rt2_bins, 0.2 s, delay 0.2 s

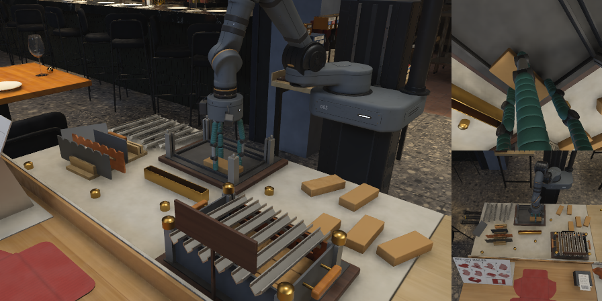R 457 -172 49, 0 1 -100, -100 -1 0, 68. Base. Camera 1213 502 544, -68 -60 -41, -67 75 0

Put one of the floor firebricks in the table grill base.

0 128 128 127 128 128 128 100 128 128 128
